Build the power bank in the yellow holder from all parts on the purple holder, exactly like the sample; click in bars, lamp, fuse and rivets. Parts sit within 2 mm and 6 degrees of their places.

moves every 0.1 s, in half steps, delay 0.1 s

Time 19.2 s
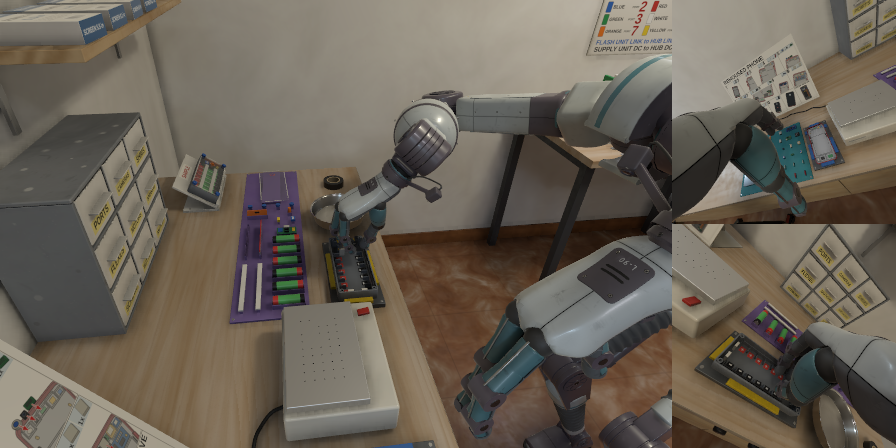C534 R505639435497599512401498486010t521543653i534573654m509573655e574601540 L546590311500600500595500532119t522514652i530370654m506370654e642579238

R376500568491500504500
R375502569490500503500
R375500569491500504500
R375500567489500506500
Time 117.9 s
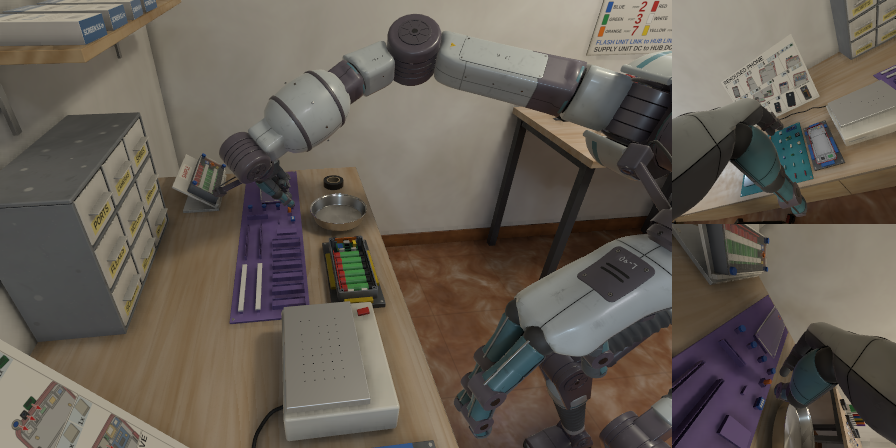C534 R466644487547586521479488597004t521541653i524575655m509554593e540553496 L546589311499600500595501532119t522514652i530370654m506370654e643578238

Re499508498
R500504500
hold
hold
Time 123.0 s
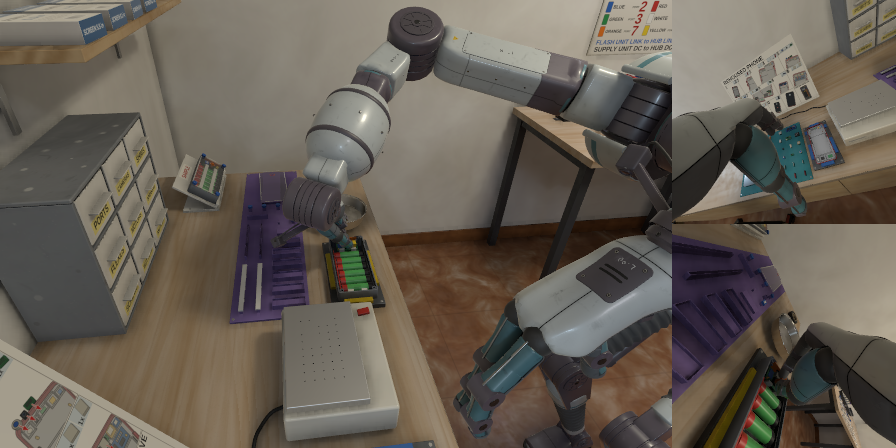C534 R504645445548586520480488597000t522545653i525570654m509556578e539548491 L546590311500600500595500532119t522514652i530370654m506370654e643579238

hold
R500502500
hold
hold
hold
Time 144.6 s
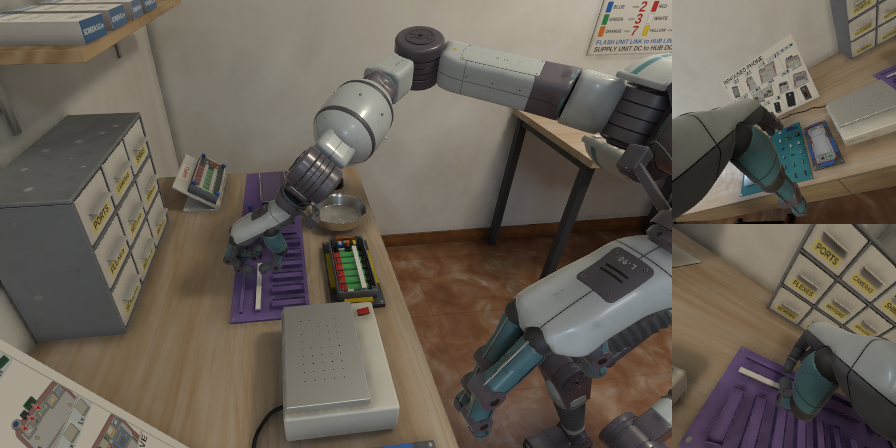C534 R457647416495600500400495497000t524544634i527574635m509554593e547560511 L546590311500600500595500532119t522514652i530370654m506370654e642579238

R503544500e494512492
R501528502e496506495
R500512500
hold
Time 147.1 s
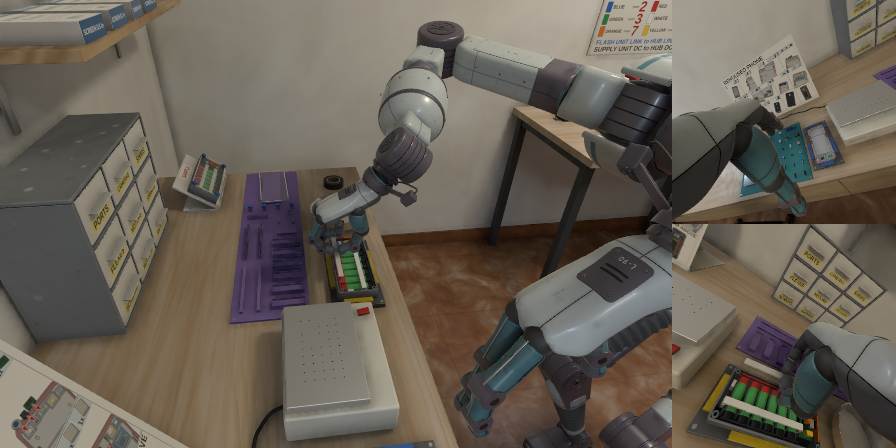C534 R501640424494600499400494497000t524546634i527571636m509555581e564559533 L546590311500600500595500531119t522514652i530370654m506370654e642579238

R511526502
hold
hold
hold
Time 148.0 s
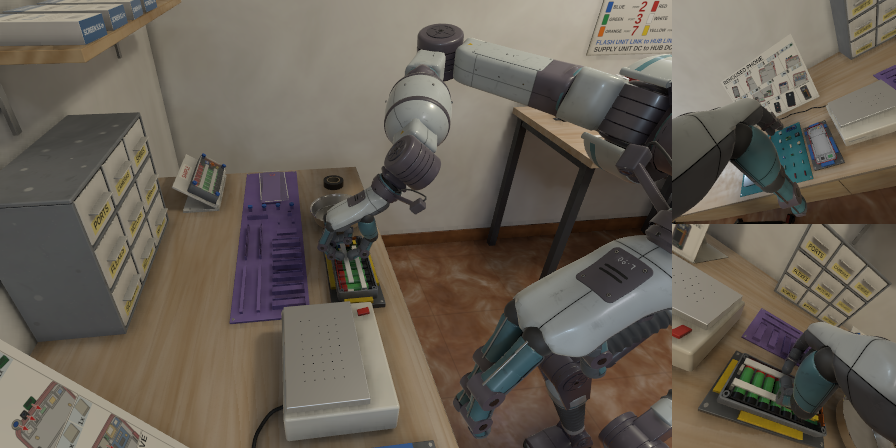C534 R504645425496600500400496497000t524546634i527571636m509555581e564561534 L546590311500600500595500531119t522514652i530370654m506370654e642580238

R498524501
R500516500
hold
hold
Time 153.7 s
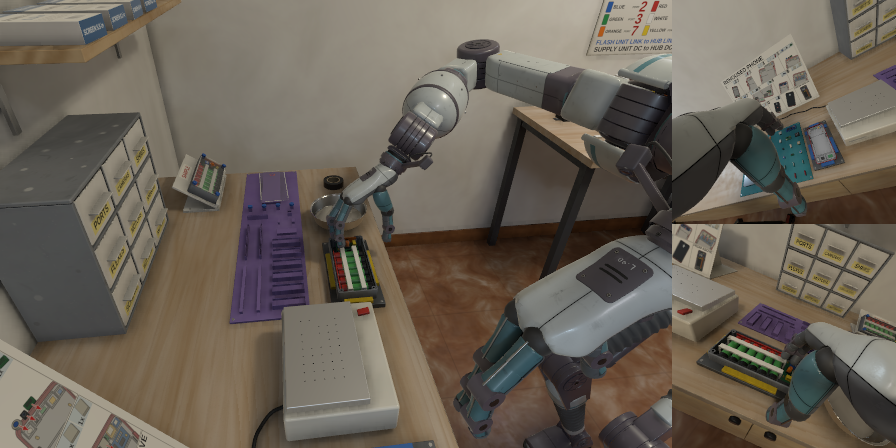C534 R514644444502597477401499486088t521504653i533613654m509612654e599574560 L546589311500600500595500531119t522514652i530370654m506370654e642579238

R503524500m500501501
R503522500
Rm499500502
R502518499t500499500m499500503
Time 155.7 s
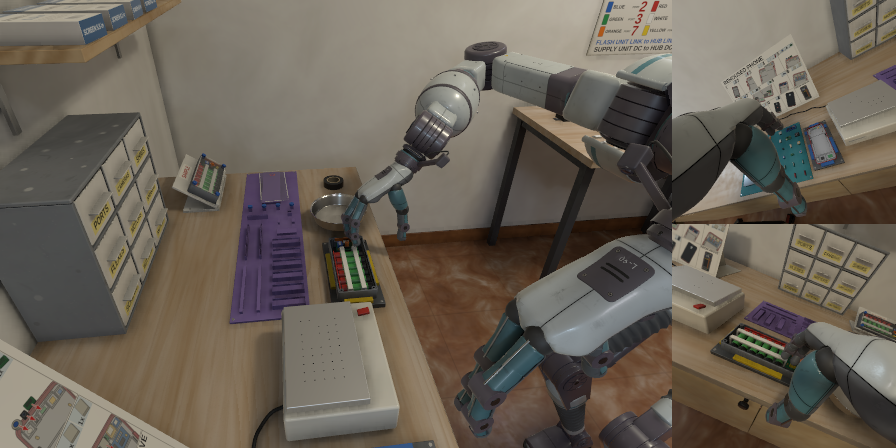C534 R523643445503597476401499486088t521504653i533613654m509612654e605576562 L546589311500600500595500532119t522514652i530370654m506370654e642579238

hold
R501522502m499501502
Rm499501502
R500520500
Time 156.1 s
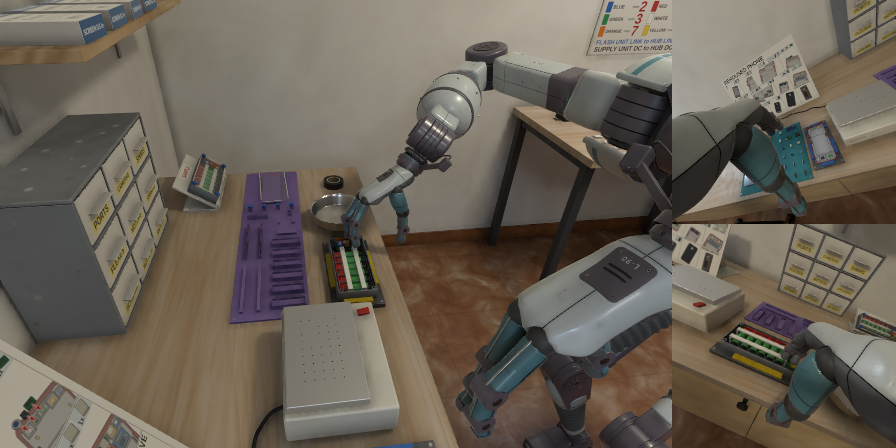C534 R523644445500597476401496486088t521504653i533613654m510612653e606576562 L547589311499600500595501531119t522514652i530370654m506370654e642579238

R500510500m498502503
R498498501
R497484500
R496474501
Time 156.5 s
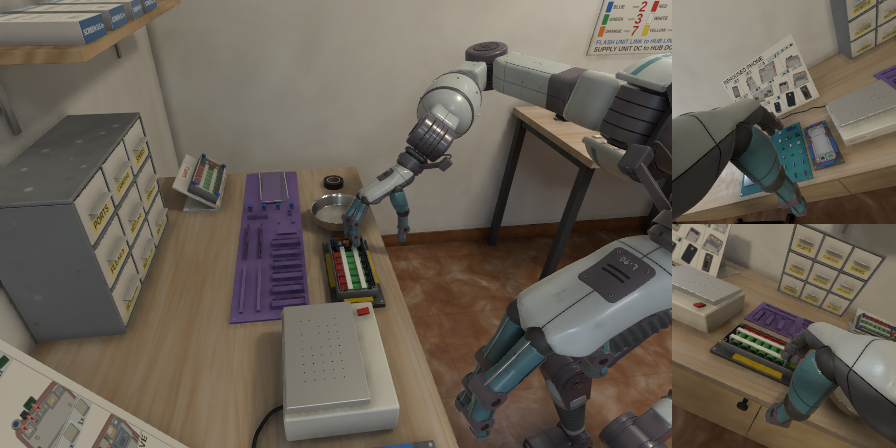C534 R523644445501597476401497486089t521504653i533613654m509612655e606576563 L547590311500600500595500532119t522514652i530370654m506370654e642579238

R497478500
Rm501499499
hold
hold
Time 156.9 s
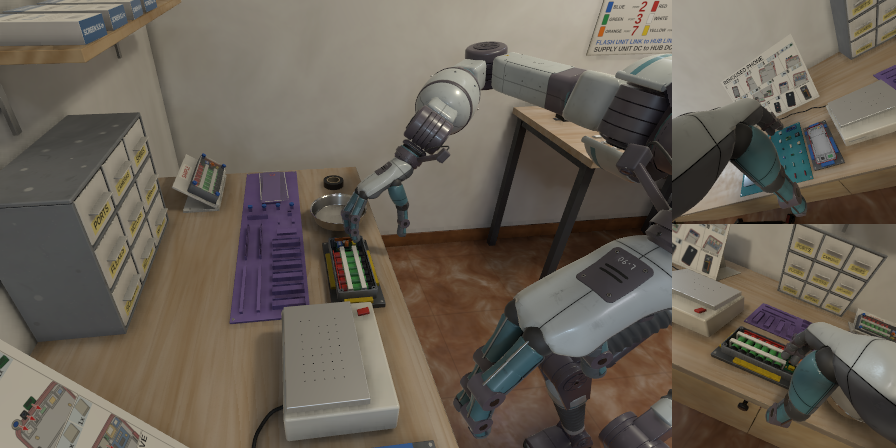C534 R523640445503597476401500486089t521504653i533613654m508613656e605576562 L546589311500600500595500532119t522514652i530370654m506370654e642579238

R496500485503500500500
R493498468506500501500
R487498442511500502500e417472463 Le498500501
R483500425514500502500e391460445
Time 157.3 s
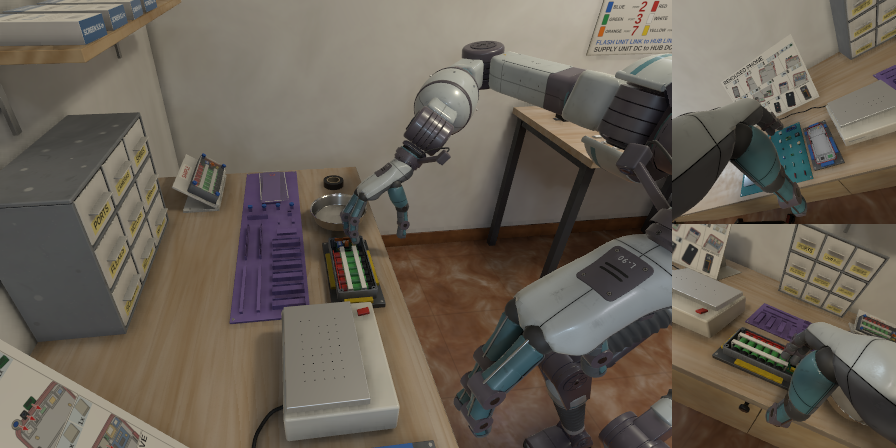C534 R522640442503597478401500486089t521504653i533613654m509613655e601575561 L546589311500600500595500532119t522514652i530370654m506370654e642579238

R481498414517500502500
R483504418516500501500
R487512437511500502500
R494524462507500502500
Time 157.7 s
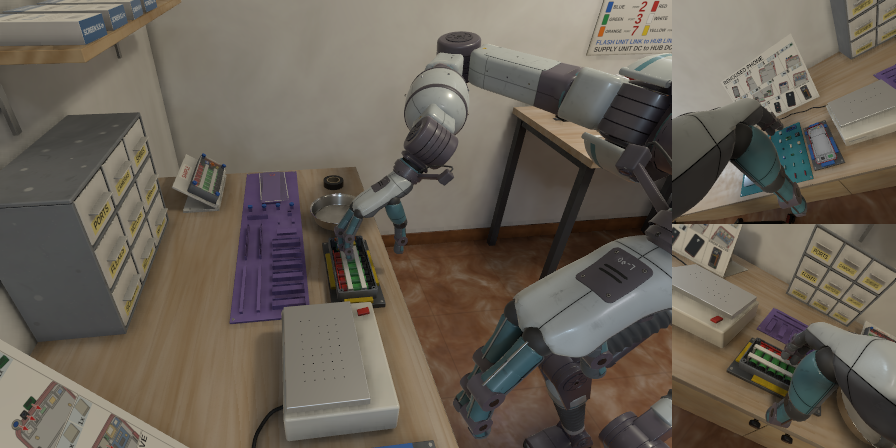C534 R519640427502599488401500486089t521504653i533613654m509613655e578567547 L546590311500600500595500532119t522514652i530370654m506370654e642579238

R498530484
R502532496e488502491
R506534501
R506540501501500494500
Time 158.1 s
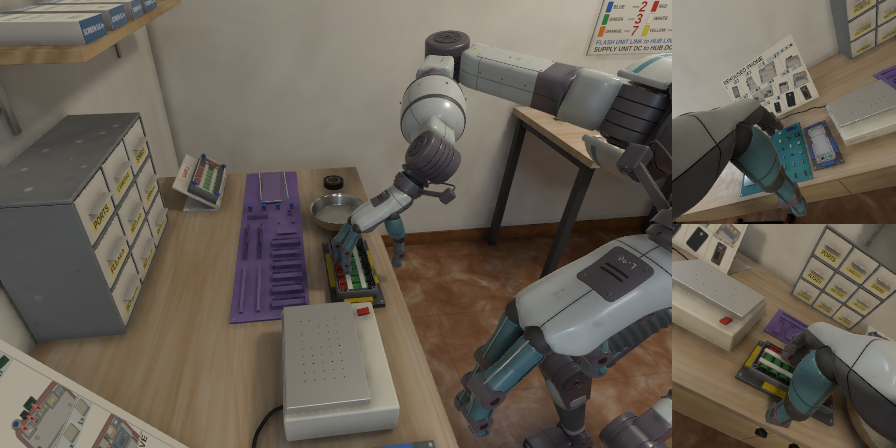C534 R518644422499600491401498486089t521503653i533613654m509612653e571566541 L547589311499600500595501531119t522514652i530370654m506370654e642579238

R504538502
Rm500498503
hold
R502530503m500497503
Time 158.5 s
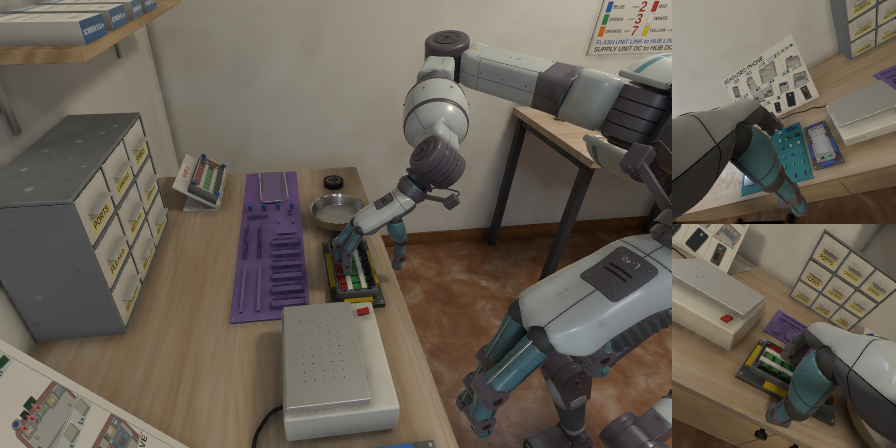C534 R518645422496600492401494486089t521503653i533613654m509613652e571566541 L547589311499600500595501531119t522514652i530370654m506370654e642580238

R501518502m500497504
R498502501
R498484501m501498504
R498472501
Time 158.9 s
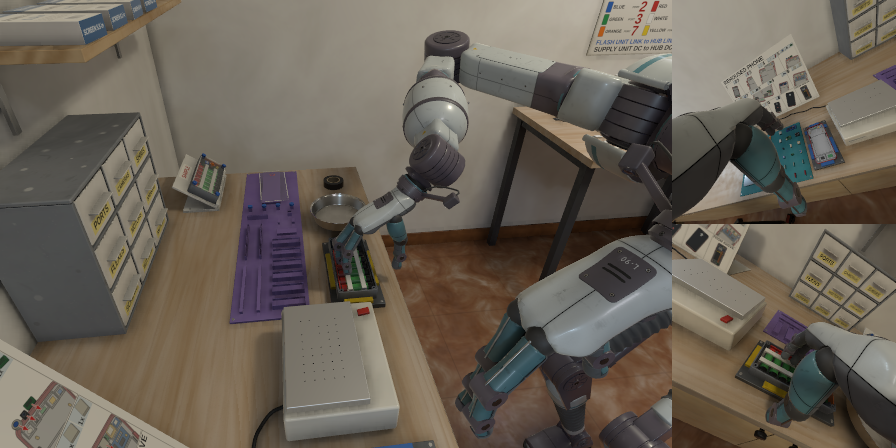C534 R518644422497600492401496486088t521503653i533613654m509612654e571566541 L547589311499600500595501532119t522514652i530370654m506370654e642580238

R498474501498500494500m501500500
Rm500501498
hold
hold
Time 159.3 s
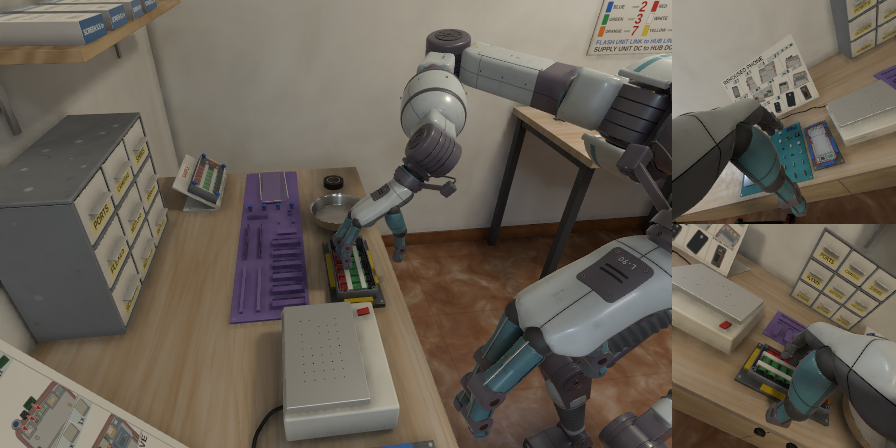C534 R518640422501600491401500486088t521503653i533613654m510611655e572565542 L546589311500600500595500532119t522514652i530370654m506370654e642580238

hold
hold
R516500501
R531502504e510500510
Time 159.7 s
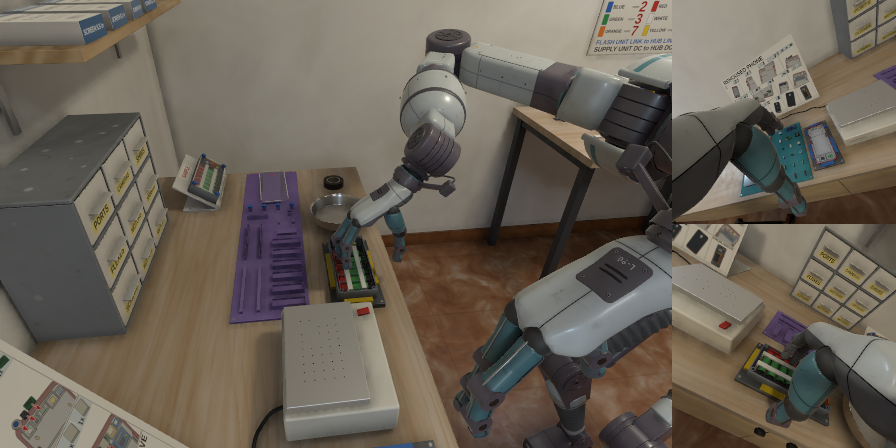C534 R518640422501600491401500486088t521503653i533613654m510612655e572565542 L546590311500600500595500532119t522514652i530370654m506370654e642580238

R536514505e509502508
R532524506
R521534504
R510532503
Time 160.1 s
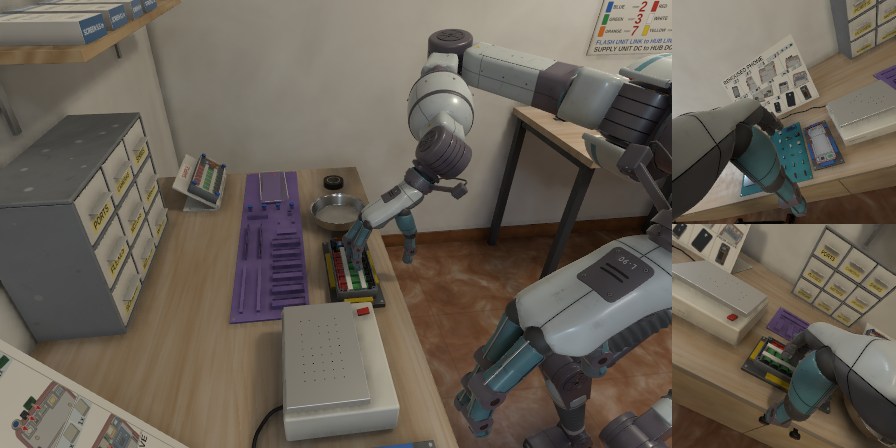C534 R524643423501600491401500486088t521503653i533613654m510612655e574566543 L546590311500600500595500532119t522514652i530370654m506370654e642580238

R506536501m499500501
R506542501
R504540502
Rm499497503
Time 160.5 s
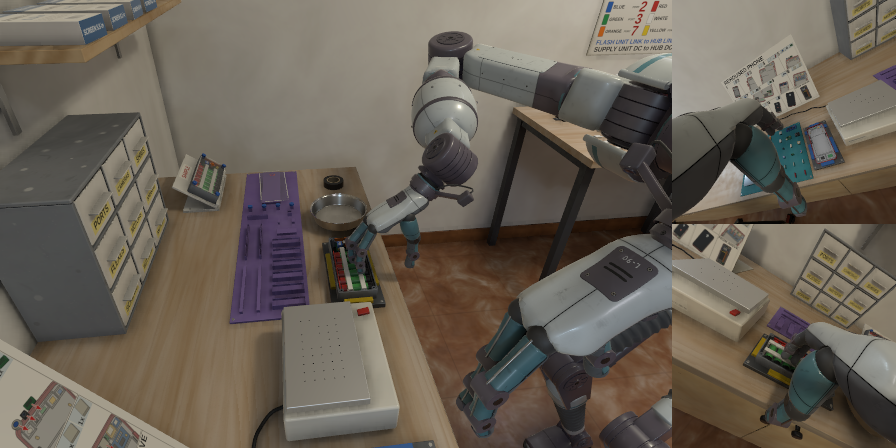C534 R525645423496600491401495486089t521503653i533613654m509614652e574567543 L547589311499600500595501532119t522514652i530370654m506370654e642579238

hold
R502532503m499496504
R500520503m499496504
R498504501m499495504
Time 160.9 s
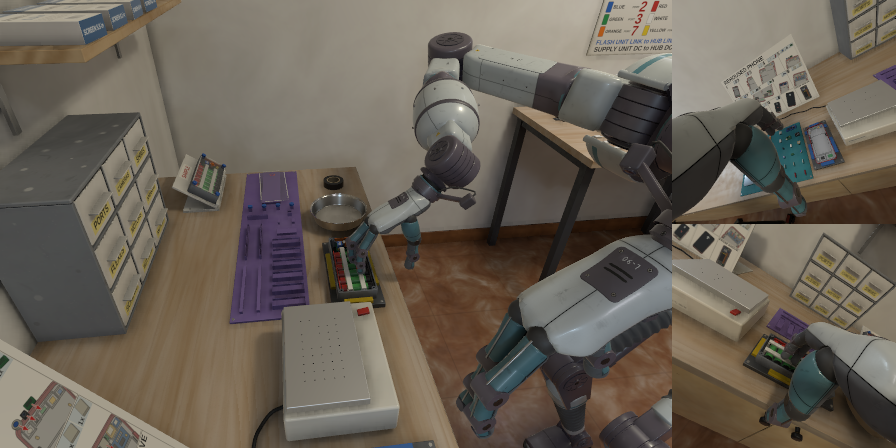C534 R525645423494599492401493486089t521503653i533613654m509614652e574568543 L547589311499600500595501532119t522514652i530370654m506370654e642580238

R497486502m499497504e501484502
R498474501m499497503
R498476501m500498501
R500488500m501501498
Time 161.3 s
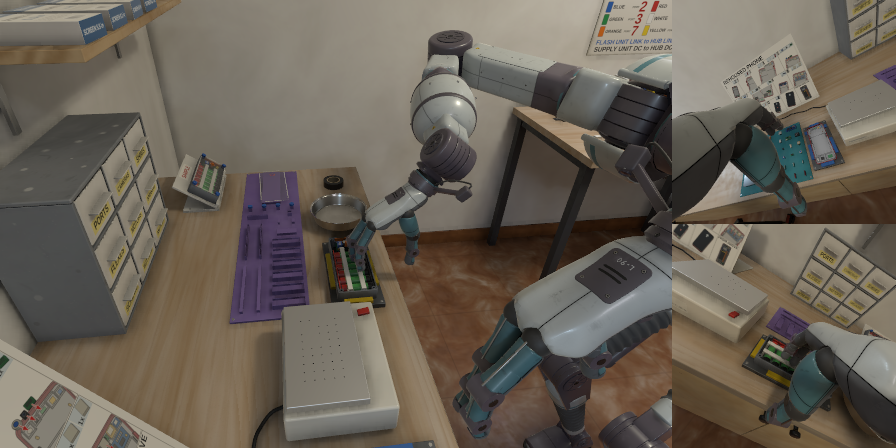C534 R525642423499600492401498486088t521503653i533613654m508610657e574566544 L546590311500600500595500531119t522514652i530370654m506370654e642580238

Rm501502498
hold
hold
hold
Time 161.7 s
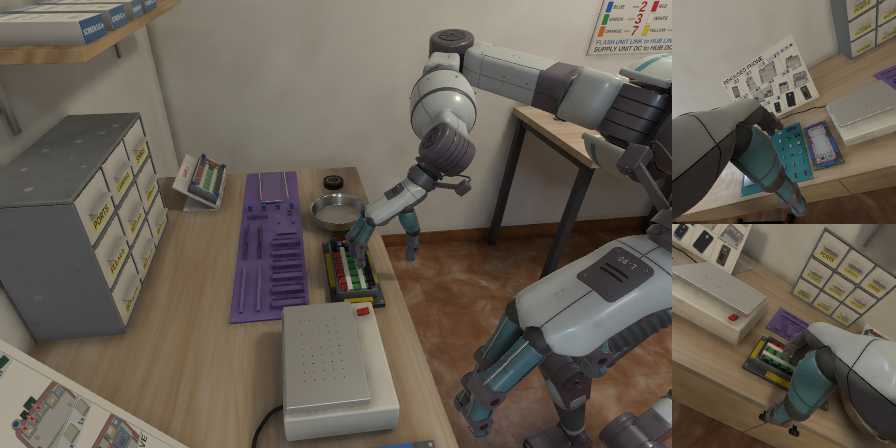C534 R525641423501600491401500486088t521503653i533613654m509612655e574565544 L546589311500600500595500532119t522514652i530370654m506370654e642580238

R494492509
R484486522
R463488550503500500500
R446496578503498500500
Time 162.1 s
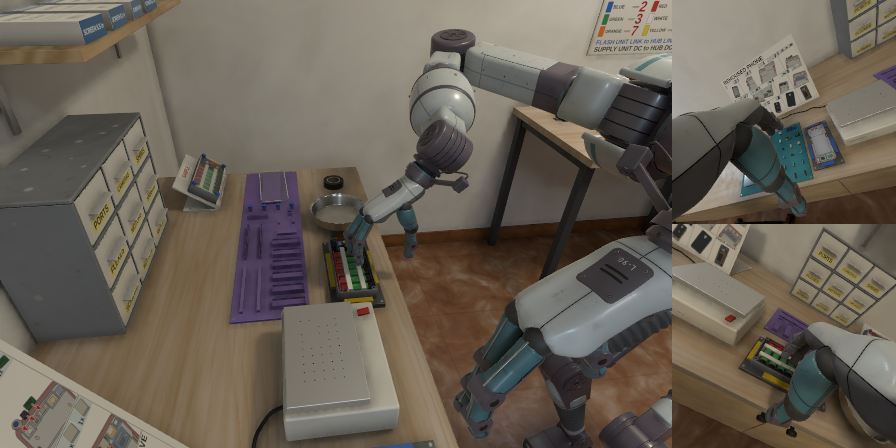C534 R523639425501600491401500486088t521503653i533613654m509612655e576565545 L546590311500600500595500532119t522514652i530370654m506370654e642580238

R432500599503498500500
R425500607503498500500
R422500609504498502500e554514535
R423502611e548512527
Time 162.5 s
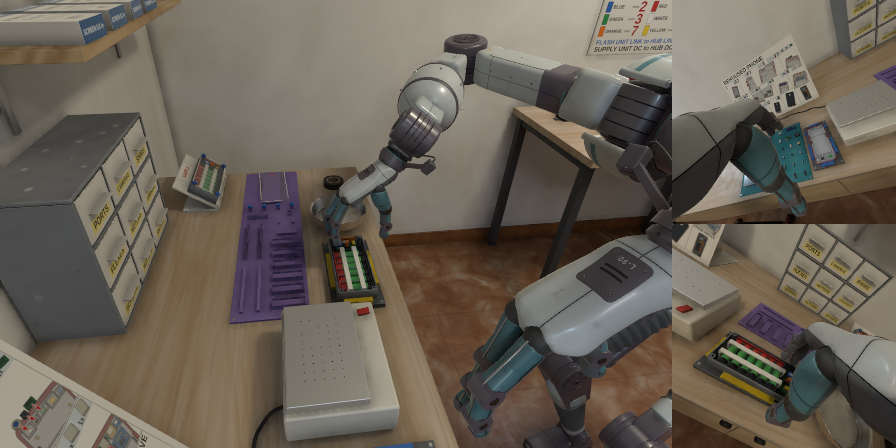C534 R510638443501600494401500485088t521503653i533613654m509612655e588570554 L546589311499600500595500531119t522514652i530370654m506370654e642580238

R423500611504500502500e540512520
R421500612504500502500e529510516
R420500610504498502500
R422500609
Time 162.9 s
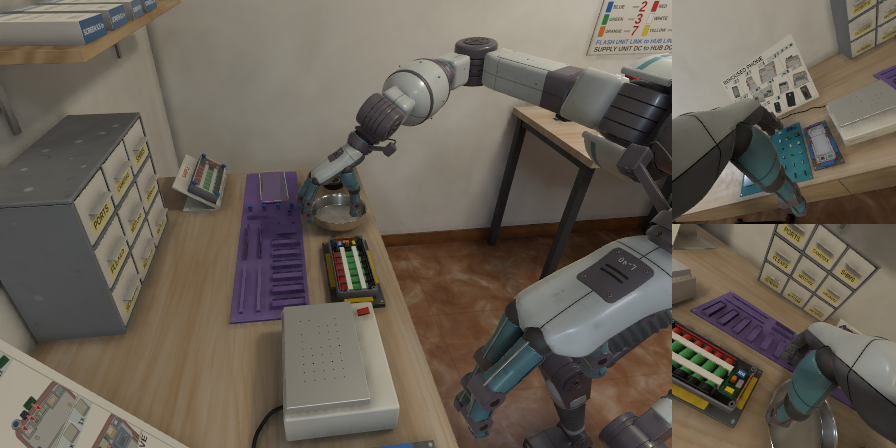C534 R493638466501600496401500484088t521503653i533613654m509612655e596572558 L546590311499600500595500532119t522514652i530370654m506370654e642580238

R422500609504500502500
R423500611504500502500
R422500609505498504500
R423502611
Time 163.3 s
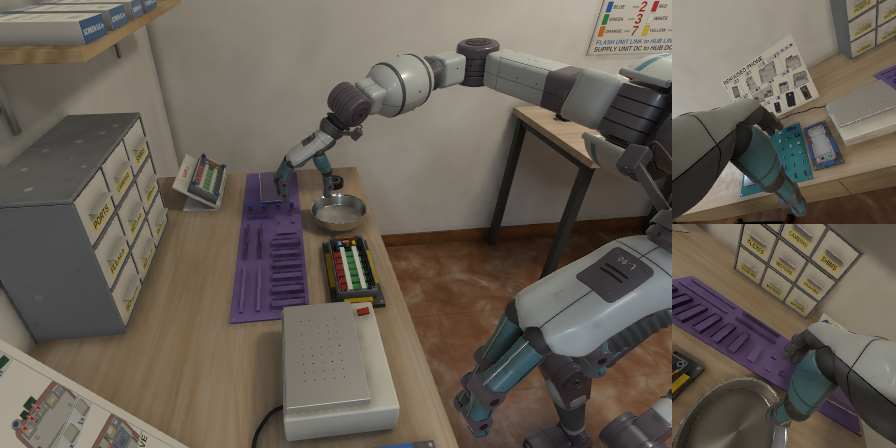C534 R476638488500600498402500483088t521503653i533613654m509612655e597572559 L546590311500600500595500532119t522514652i530370654m506370654e642579238

R422500609504500502500e475488486 Le500498500
R422500609504500502500e465486484
R426500601505498504500e461486482
R437506590e464492479
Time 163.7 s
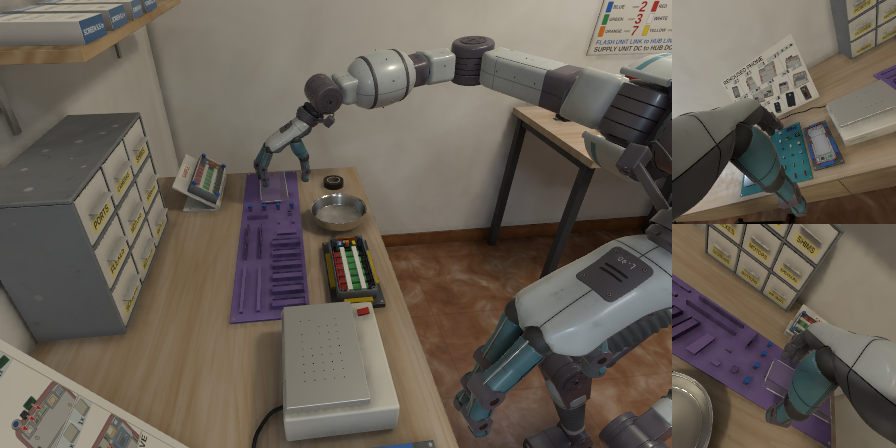C534 R460638511500600500402500481088t521503653i533613654m509612655e592571556 L546589311499600500595501532119t522514652i530370654m506370654e642579238

R457514560504500502500e474494485
R478520531
R492514509
hold
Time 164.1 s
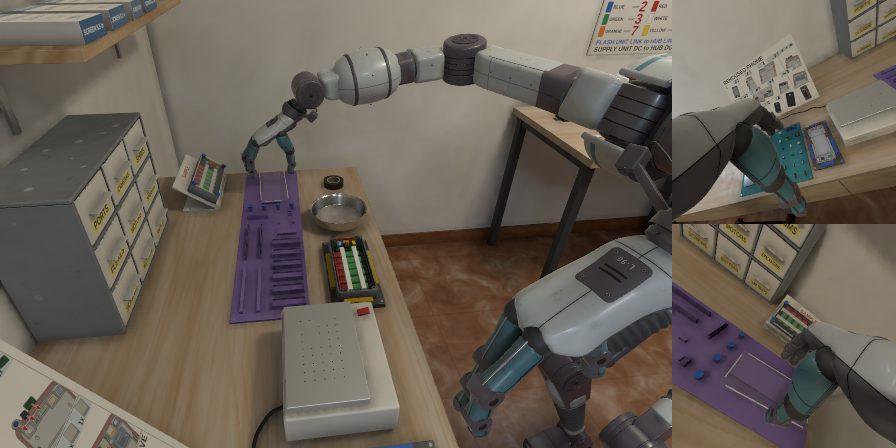C534 R450641525499600502402499481088t521503653i533613654m509612655e586569553 L546590311500600500595500532119t522514652i530370654m506370654e642579238

hold
hold
R500502500
hold
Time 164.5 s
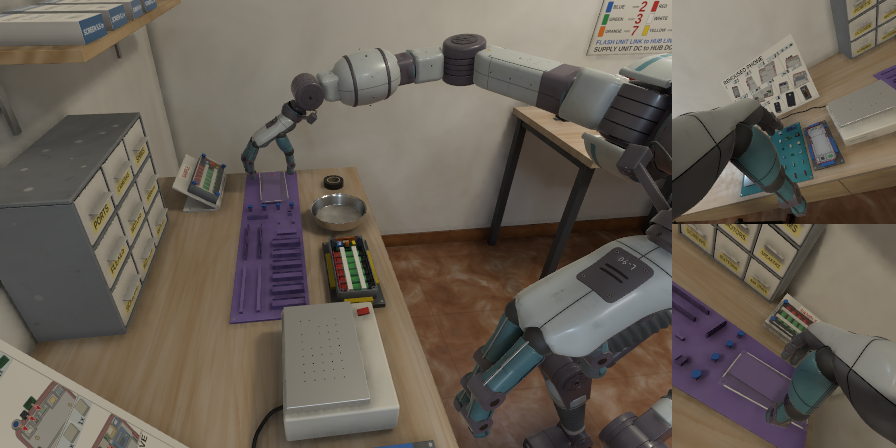C534 R450642525498600503402499481088t521503653i533613654m509612655e586569552 L546590311500600500595500532119t522514652i530370654m506370654e642579238

hold
hold
R501510502
R503522500
R503540500
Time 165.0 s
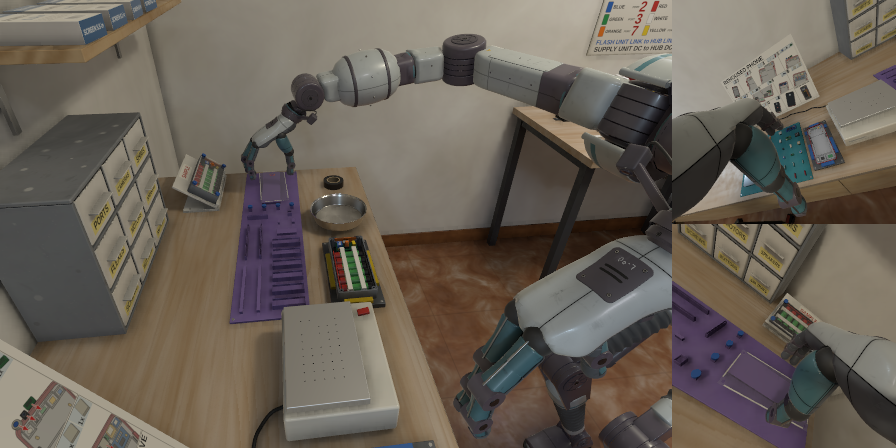C534 R450643525498600503402499481088t521503653i533613654m509612655e586570552 L546590311500600500595500532119t522514652i530370654m506370654e642579238

R503548500
R501542502
R501528502
R500514500
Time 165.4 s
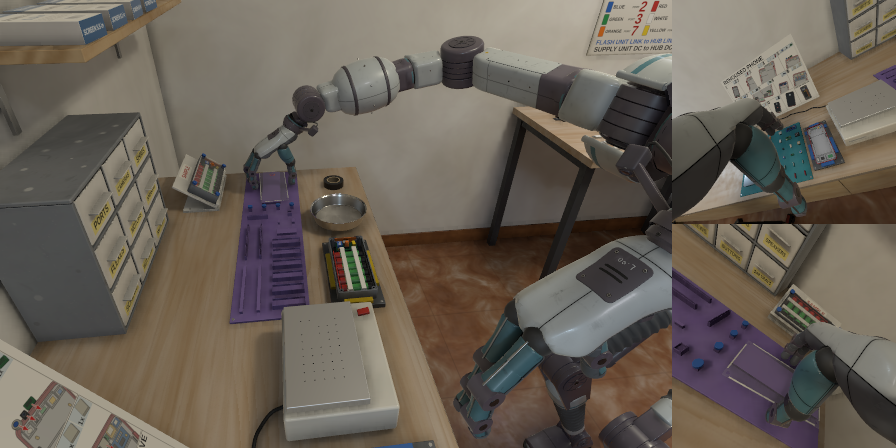C534 R450651525499600503402499481088t521503653i533613654m509612655e585571552 L546590311500600500595500532119t522514652i530370654m506370654e642579238

Rt500501500
hold
Rm500501499
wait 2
Rt501504500i500496500m500496500
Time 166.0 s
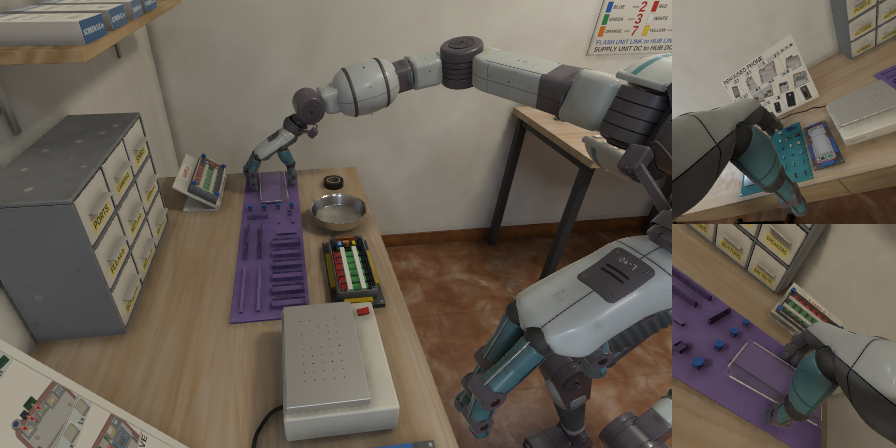C534 R450652525499600503402499481089t521503653i533613654m509613654e585571552 L546590311500600500595500532119t522514652i530370654m506370654e642579238

Rt501505500i500494500m500495500
Rm500495500
Rt500506500i500494500m500495500
Rt500506500i500494500m500495500
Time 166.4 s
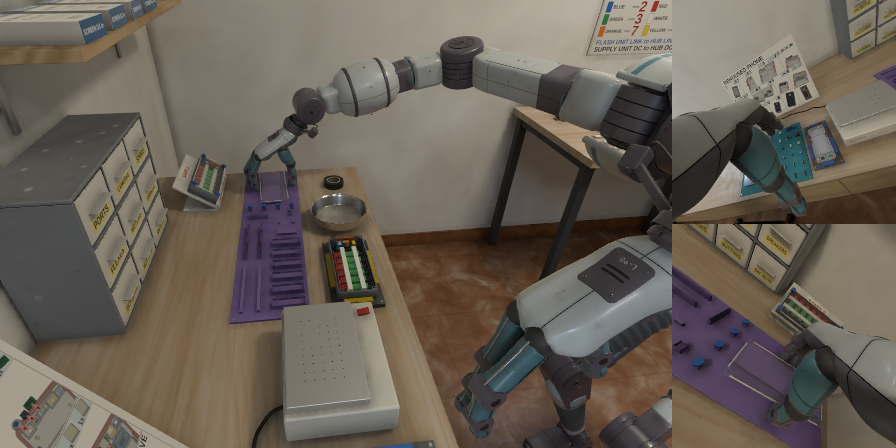C534 R450652525499600503402499481084t521504653i533609654m509608654e585571552 L547589311500600500595500531119t522514652i530370654m506370654e642579238

Rt500506500i500494500m500495500
Rt501507500i500494500m500495500
Rt501502500i500494500m500501500
Ri500499500m500500501
Rt501506500i500499500m500498500
Rt501506501
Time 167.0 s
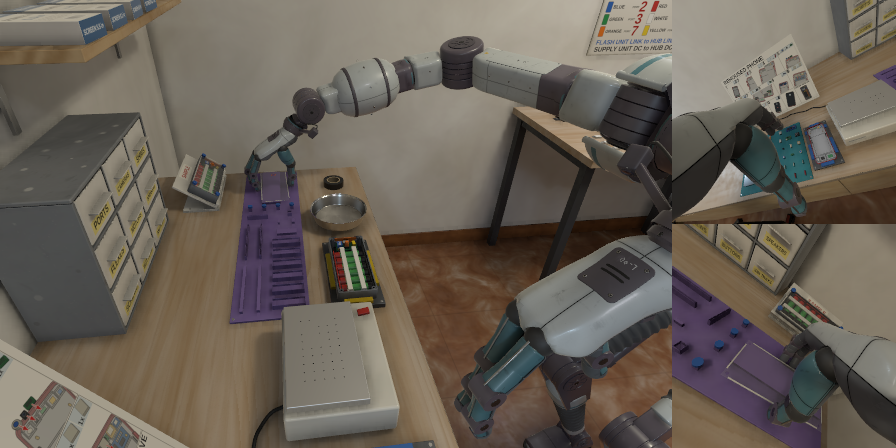C534 R450652525498600503402499481077t521506653i534604654m509604654e585571552 L546589311500600500595500532119t522514652i530370654m506370654e642579238

Rt501507501i500498501
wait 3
R498504501497502500500
R498496501494506499500
R500488497493508500500
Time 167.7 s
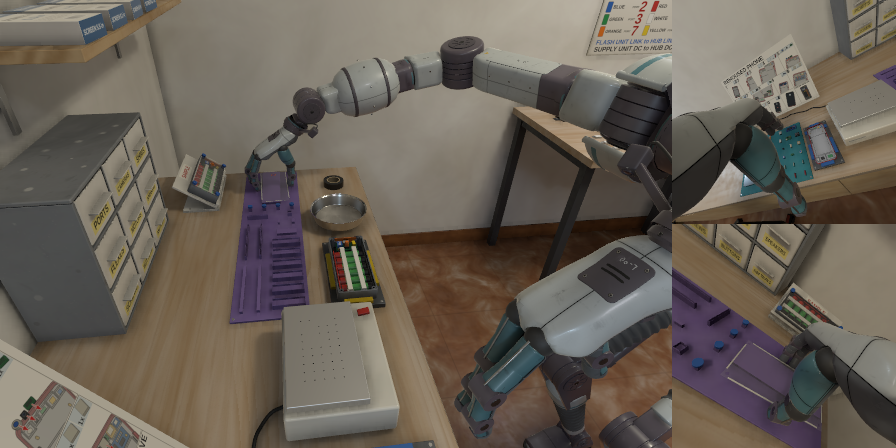C534 R450651525499600501402499482076t521507653i534604655m509604654e585571552 L546590311500600500595500532119t522514652i530370654m506370654e642579238

R500482487493508500500
R500486470
R499494453497502500500
R500504447e488492494
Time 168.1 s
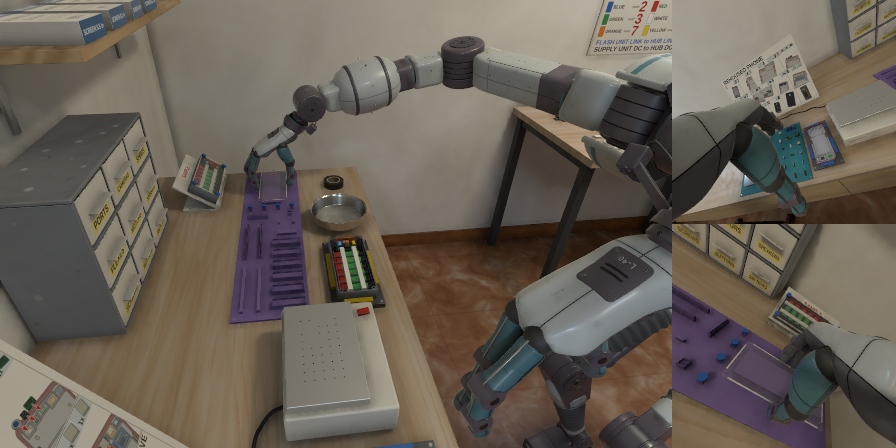C534 R450649521499600497401498486076t521508653i534604655m509604654e586571552 L546589311500600500595500532119t522514652i530370654m506370654e642579238

R499508456e490490493
R500510473
R500514490t499505500i500497499
R503514500
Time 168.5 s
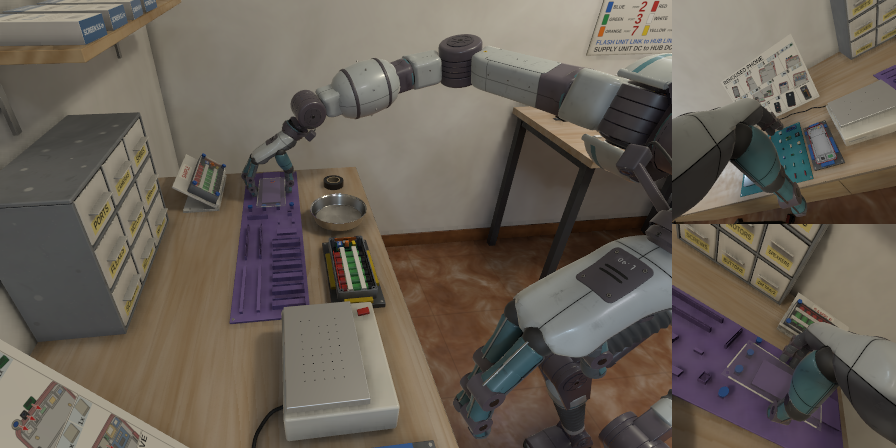C534 R450650513499600497401498487076t521508653i534605655m509604654e583570551 L546589311500600500595500531119t522514652i530370654m506370654e642579238

R501512502
hold
hold
hold
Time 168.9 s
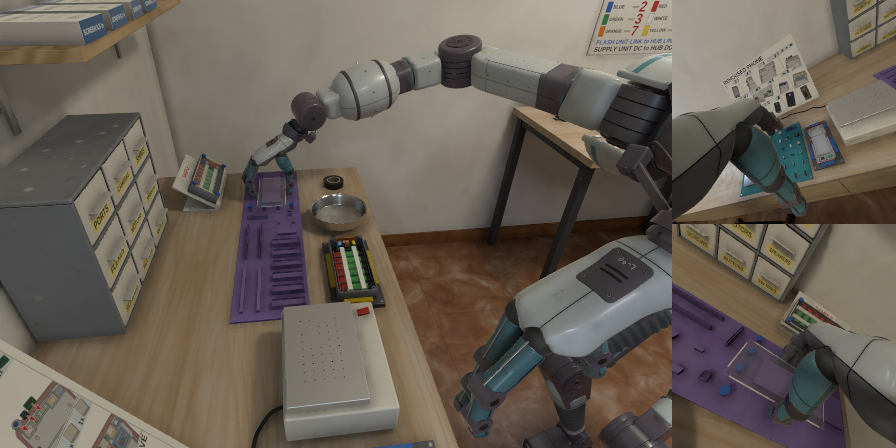C534 R450651513499600497401498486076t520507653i534604654m509604654e583570551 L546590311500600500595500532119t522514652i530370654m506370654e642579238

R501488502t501506500m500497500
R502470499
R510450483t501507500i500496500m500496500
R524440462
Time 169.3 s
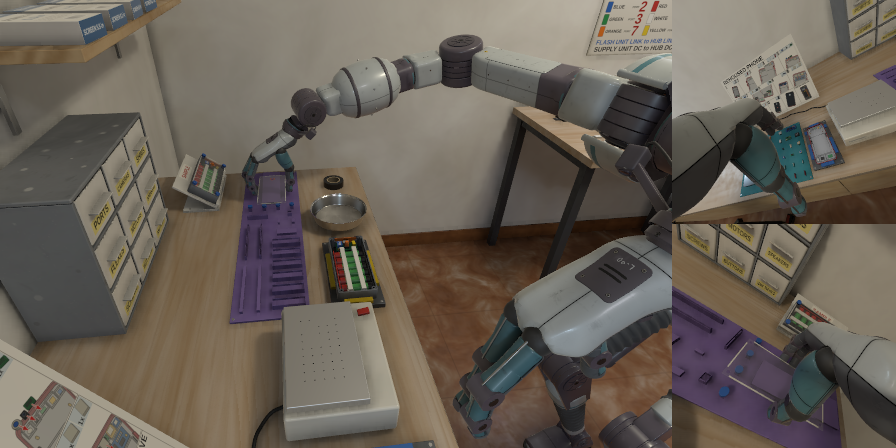C534 R451646512499600497401498486076t521508653i534604654m509604655e585570552 L546590311500600500595500531119t522514652i530370654m506370654e642579238

R543452435502500499500
R557470412503500500500
R566488395
R570498387502500499500e509496506 Le500498500
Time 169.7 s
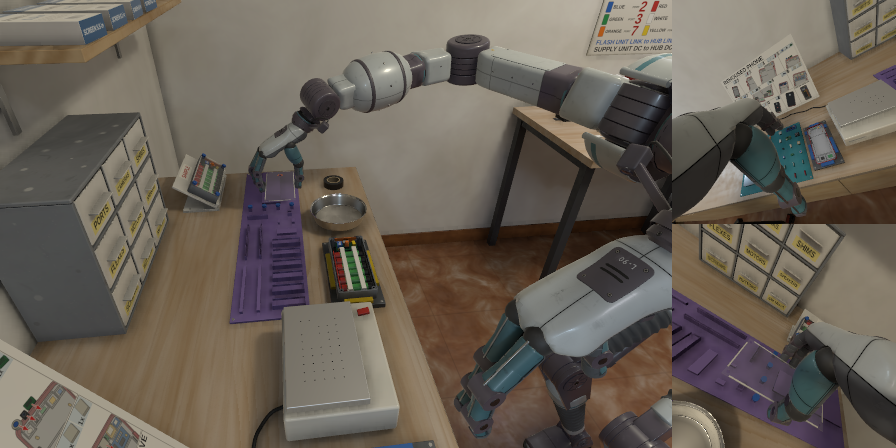C534 R462639495498600498401498487076t521507653i534604654m509604655e590570555 L546590311500600500595500532119t522514652i530370654m506370654e642579238

R573502385503498498500e500492500
R572500383e492492496
R573502385e486494491
R572500383502500499500e476490485
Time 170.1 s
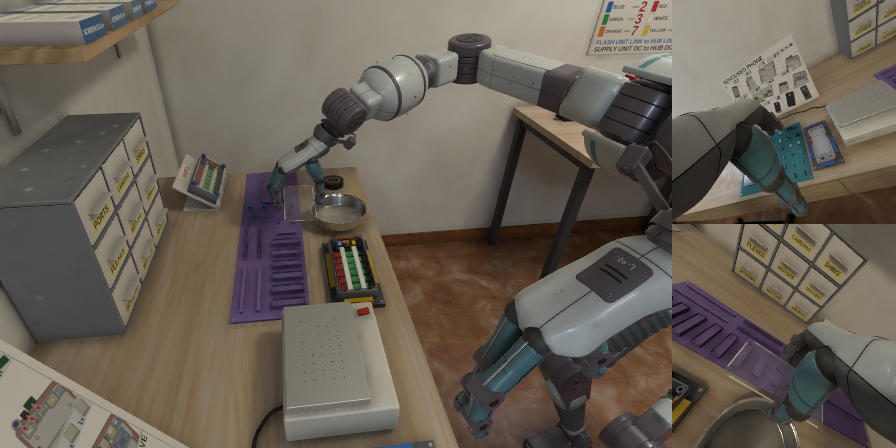C534 R476639475498600500401498486076t521507653i534604654m509604655e590569555 L546590311500600500595500532119t522514652i530370654m506370654e642579238

R572500386e468488481
R572500386502500499500e461484474
R573502385
R573502385502498499500
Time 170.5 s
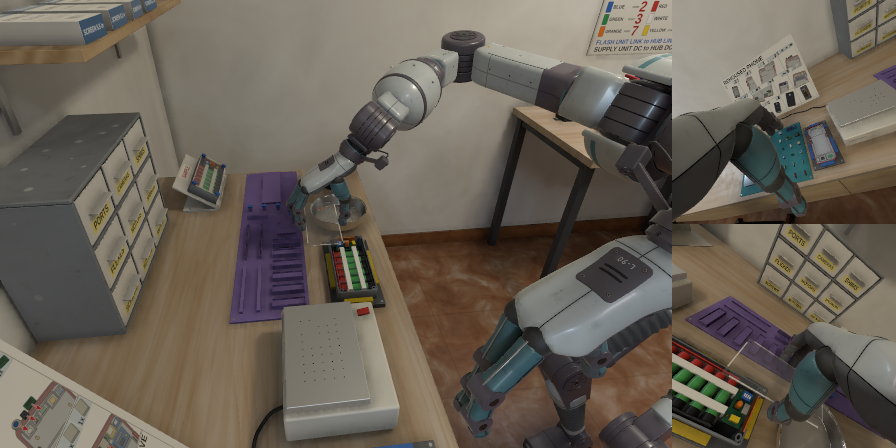C534 R491639452498600501401498487076t521507653i534604654m509604655e584567551 L546590311500600500595500532119t522514652i530370654m506370654e642579238

R568502391e442482456
R559504405502500499500e442478453
R541508434e454482459
R524512462e472496476
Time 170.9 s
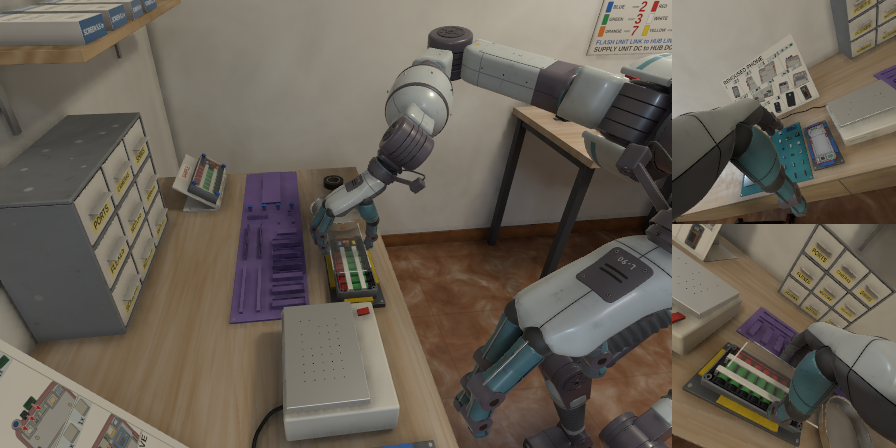C534 R505640431498600502401498486076t521507653i534604654m509604655e573563542 L546590311500600500595500532119t522514652i530370654m506370654e642579238

R511508484e488498487
Re496498495
hold
hold
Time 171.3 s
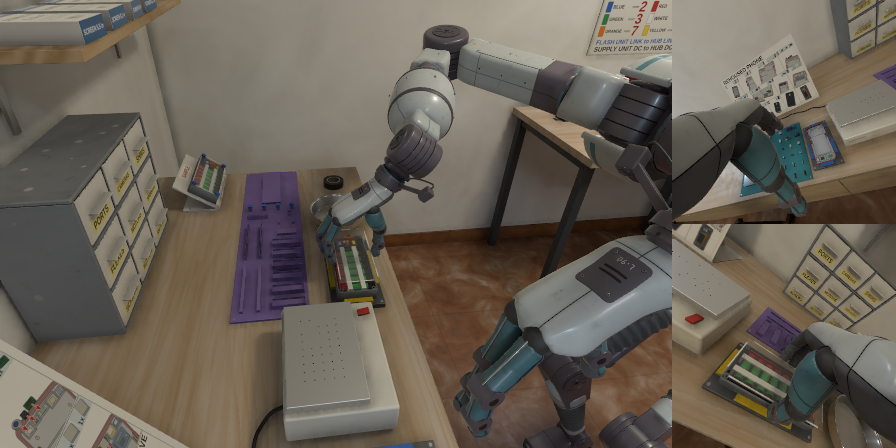C534 R507641428498600502401499486076t521507653i534604654m509604655e569562539 L546590311500600500595500531119t522514652i530370654m506370654e642579238

hold
hold
R496512501502498499500
R494522499503498500500
R494518499
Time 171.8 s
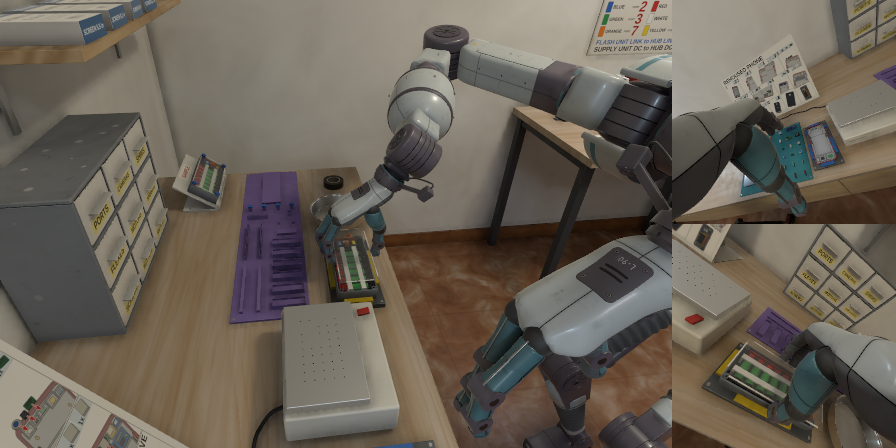C534 R507642428499600503401499485076t521507653i534604654m509604655e568563538 L546589311500600500595500532119t522514652i530370654m506370654e642579238

hold
R500500500
hold
hold
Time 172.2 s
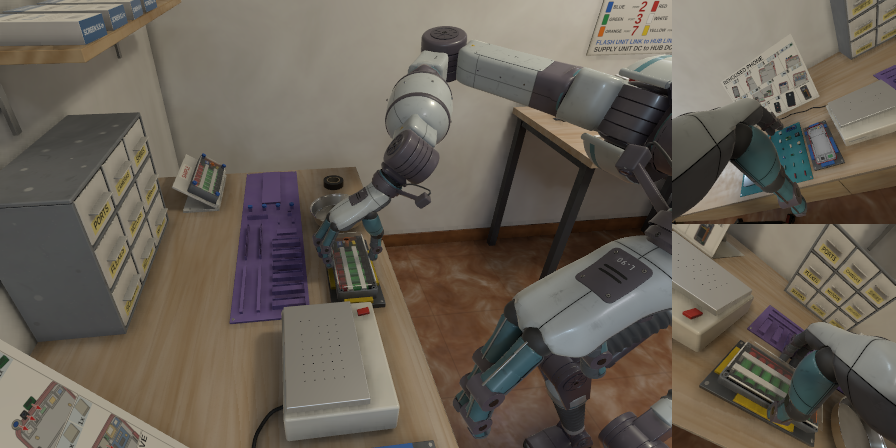C534 R506644428498600504401499485076t521507653i534604654m509604655e568563538 L546590311500600500595500532119t522514652i530370654m506370654e642579238

hold
hold
R503500500
R503502500
R501504502
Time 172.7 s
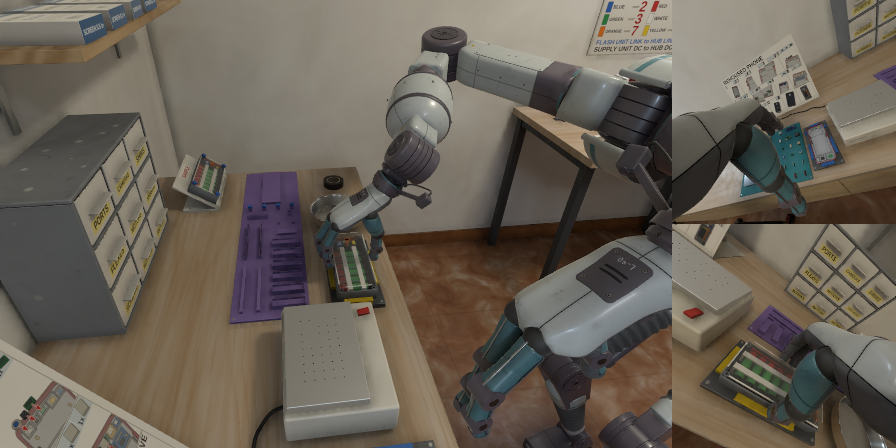C534 R507644428498600504401499485076t521507653i534604654m509604655e568563538 L546590311500600500595500532119t522514652i530370654m506370654e642579238

R500504500
R500504500
R500504500
R500504500
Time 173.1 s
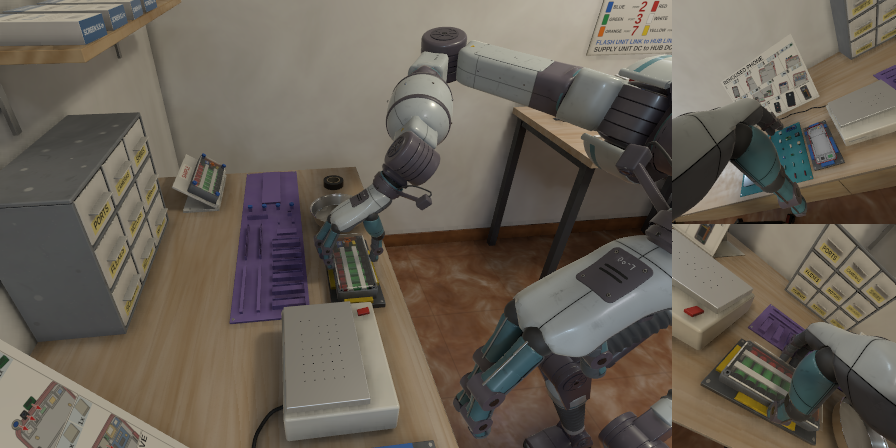C534 R507645428498600503401499485076t521507653i534604654m509604655e568563538 L546590311500600500595500532119t522514652i530370654m506370654e642579238

R500504500
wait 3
Rt500503500i499498500m500498500
Rt500499500i500499500m500499500
Ri500501500m500501500
hold
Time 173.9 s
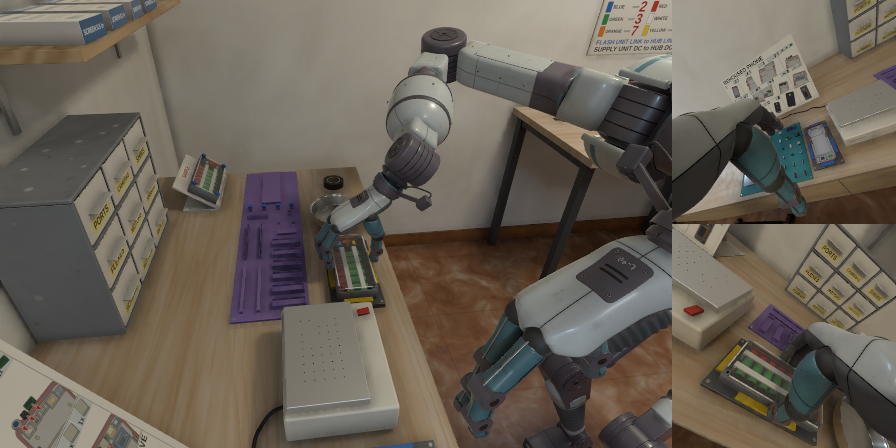C534 R506645428498600503401498485078t521506653i534604654m509604655e568564538 L546590311500600500595500532119t522514652i530370654m506370654e642579238

Rt500499500i500501500m500502500
Ri500501500
Rt500495500i500506500m500506500
Rt500497500i500508500m500507500
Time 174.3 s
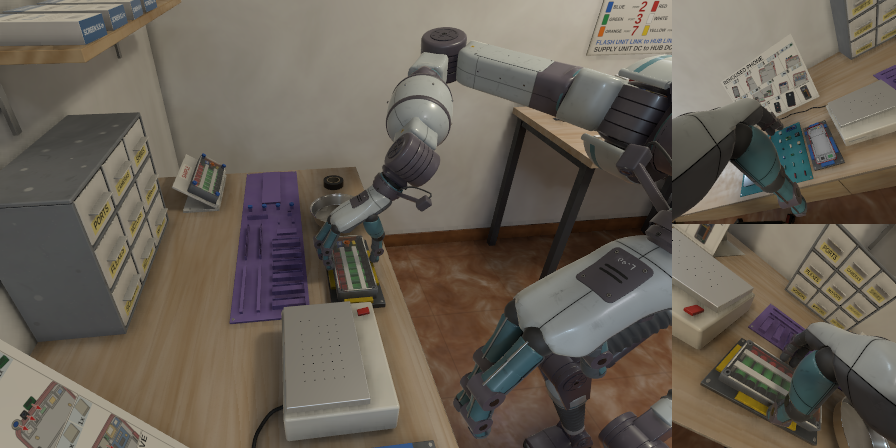C534 R507646428498600503401498485080t521505653i534606654m509606655e568564538 L546590311500600500595500532119t522514652i530370654m506370654e642579238

Rt500499500i500506500m500505500
Ri500501500
R498492501
R498478507500502500500
